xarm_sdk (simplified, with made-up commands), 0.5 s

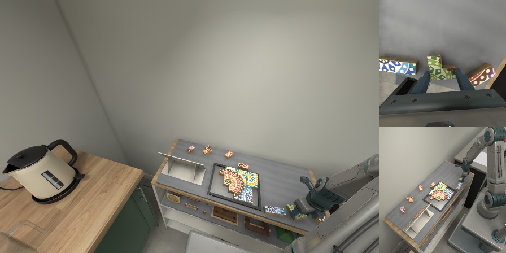R 385 -246 845, 1 0 -100, 37 -93 0, 58. Base. Camera 6 174 1555, 75 22 -62, 28 -96 0
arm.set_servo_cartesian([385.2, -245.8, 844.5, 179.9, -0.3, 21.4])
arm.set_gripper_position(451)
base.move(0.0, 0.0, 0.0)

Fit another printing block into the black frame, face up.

arm.set_servo_cartesian([388.7, -235.9, 890.4, 179.9, -0.3, 18.6])
arm.set_gripper_position(374)
base.move(0.1, 0.0, 0.0)
